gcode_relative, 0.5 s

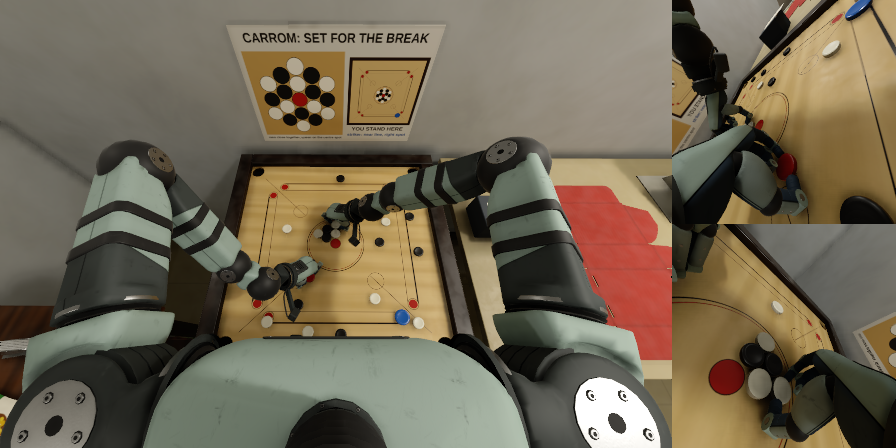R 474 0 -3, 1 0 -100, 51 86 1, 16, tips 13 20 90, 14 59 91, 6 37 54, -8 35 48. L 305 75 -3, 0 0 -100, -71 70 0, 16, tips 14 -19 90, 14 -59 90, 6 -37 63, -8 -34 56. Base. Head 0 62. Camera 118 0 682, 47 0 -88, 0 -100 0

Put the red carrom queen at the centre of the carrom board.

T1 G91 G1 X0.5 Y0.7 Z3.2 A0.0 B0.0 C0.0 S21.0
T1 M100 (thumb) -0.9 -3.4 -0.3
T1 M100 (index) 0.0 2.2 -0.2
T1 M100 (ring) 0.0 -0.4 1.3
T2 G91 G1 X3.9 Y-3.0 Z14.9 A0.2 B-0.1 C-0.4 S0.4
T2 M100 (thumb) 0.8 -1.2 -0.5
T2 M100 (index) 1.3 2.9 -1.5
T2 M100 (middle) 0.0 0.0 -3.1
T2 M100 (ring) 0.0 0.1 -3.0
